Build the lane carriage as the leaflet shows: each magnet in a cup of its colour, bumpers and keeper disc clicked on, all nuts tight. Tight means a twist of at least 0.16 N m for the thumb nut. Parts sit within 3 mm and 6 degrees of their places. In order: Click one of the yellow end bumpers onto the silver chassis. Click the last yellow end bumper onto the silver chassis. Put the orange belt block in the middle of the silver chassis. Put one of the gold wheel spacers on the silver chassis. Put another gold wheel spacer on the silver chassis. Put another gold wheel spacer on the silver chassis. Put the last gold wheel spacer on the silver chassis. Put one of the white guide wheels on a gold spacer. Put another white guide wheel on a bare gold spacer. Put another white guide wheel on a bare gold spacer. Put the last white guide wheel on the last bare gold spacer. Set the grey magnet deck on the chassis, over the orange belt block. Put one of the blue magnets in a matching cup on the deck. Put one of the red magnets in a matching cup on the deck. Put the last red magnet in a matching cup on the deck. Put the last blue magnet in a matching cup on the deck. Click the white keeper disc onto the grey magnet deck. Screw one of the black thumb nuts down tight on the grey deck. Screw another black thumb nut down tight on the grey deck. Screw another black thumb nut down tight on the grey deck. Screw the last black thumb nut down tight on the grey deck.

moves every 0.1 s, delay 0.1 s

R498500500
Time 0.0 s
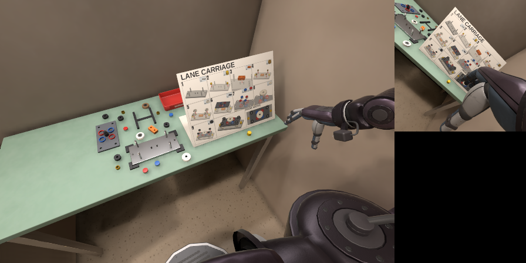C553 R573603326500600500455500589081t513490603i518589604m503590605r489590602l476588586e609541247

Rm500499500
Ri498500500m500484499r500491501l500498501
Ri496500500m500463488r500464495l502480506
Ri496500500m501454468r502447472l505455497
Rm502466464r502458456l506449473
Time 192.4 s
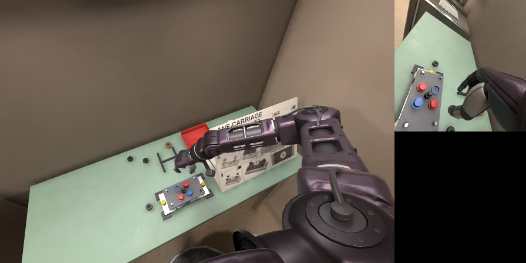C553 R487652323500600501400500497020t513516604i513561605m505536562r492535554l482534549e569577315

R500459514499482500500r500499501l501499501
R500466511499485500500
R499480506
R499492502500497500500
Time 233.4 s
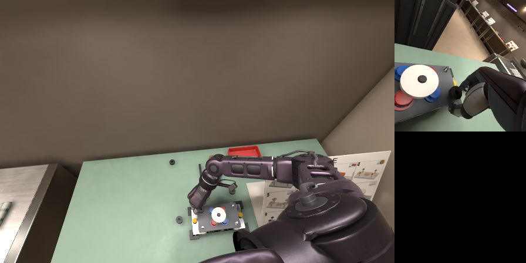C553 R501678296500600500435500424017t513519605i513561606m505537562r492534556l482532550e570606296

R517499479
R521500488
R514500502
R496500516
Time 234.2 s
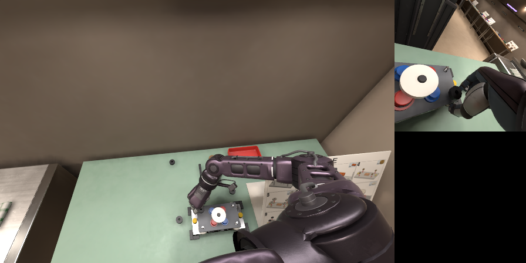C553 R500678295500600499435499424017t513519605i513560606m505537562r492534556l482532550e569606296

R517499479
R521499488
R514500502
R496500516e494498508
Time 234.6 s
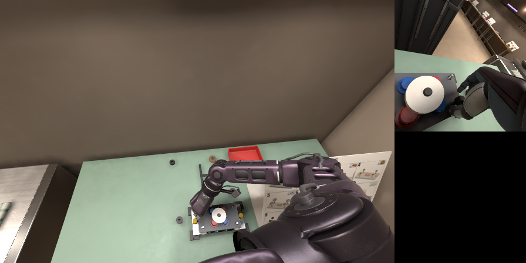C553 R505678290500600500435500424017t512518605i513559606m505537562r492534556l482532550e574604294

R482500520
R478500510
R484500497
R502500483
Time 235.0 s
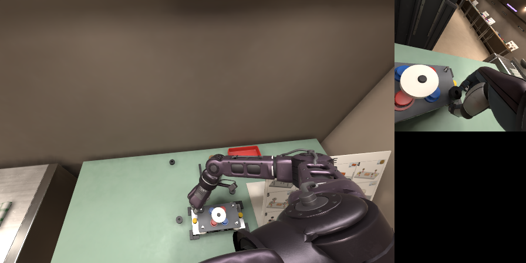C553 R501678296500600500435500424017t513519605i513561606m505537562r492534556l482532550e569605297

R517499479
R521500489
R514500502
R497500516
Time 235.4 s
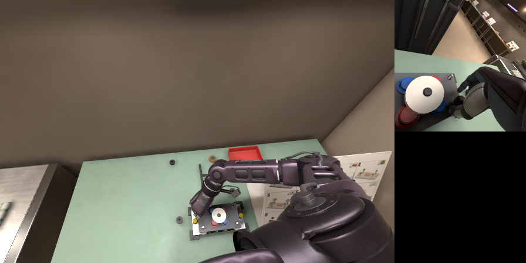C553 R505678291500600500435500424017t512518605i513559606m505537562r492534556l482532550e574603295

R482500519
R478500510
R484500497
R501500483
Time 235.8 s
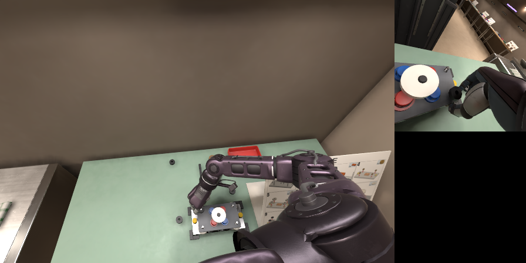C553 R501678296500600500435500424017t513519605i513561606m505537562r492534556l482532550e569605297

R517499479
R521499489
R515500502
R496500516
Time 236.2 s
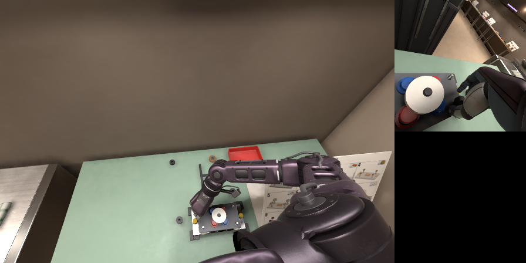C553 R505678291500600500435500424017t512518605i513559606m505537562r492534556l482532550e574603295

R481500520
R477500510
R485500497
R503500483
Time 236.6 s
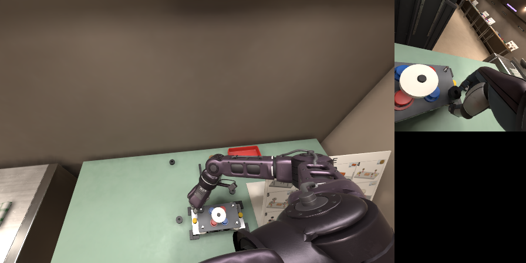C553 R500678295500600499435500424017t513519605i513560606m505537562r492534556l482532550e569606296

R517499479
R521499488
R514500502
R497500516
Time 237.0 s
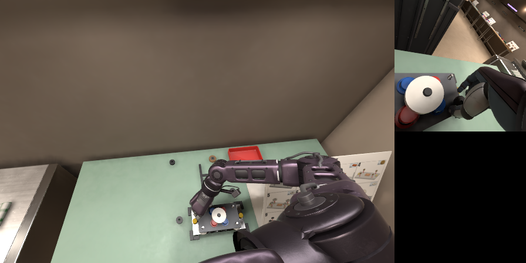C553 R505678291500600500435500424017t512519605i513559606m505537562r492534556l482532550e574603294

R482500520
R478500510
R484500497
R501500483
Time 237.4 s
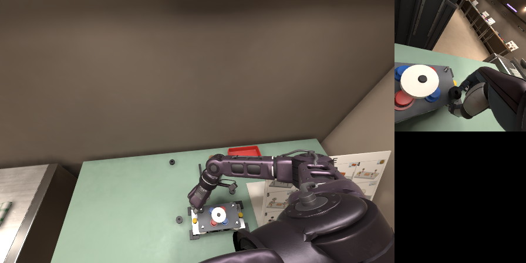C553 R501678296500600500435500424017t513519605i513561606m505537562r492534556l482532550e570605296

R517500479
R521500488
R516500501
R507499506
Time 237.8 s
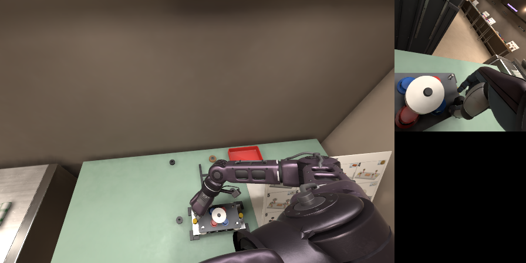C553 R505678290500600500435500424017t512518605i513559606m505537562r492534556l482532550e574604294

R502500504
hold
hold
hold
